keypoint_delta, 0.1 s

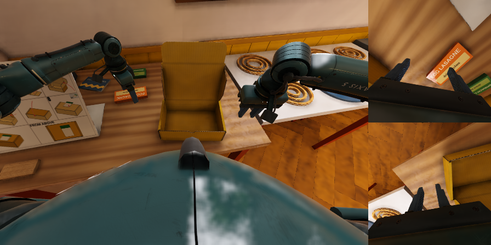R 216 356 291, 1 98 18, -100 0 3, 30. L -242 409 450, -1 100 3, -64 -3 77, 95. Base. Head 3 55. Camera 489, 0 82 58, 100 0 0

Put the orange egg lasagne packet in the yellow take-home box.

R500500500 L480511539526503509477498478 B500500500
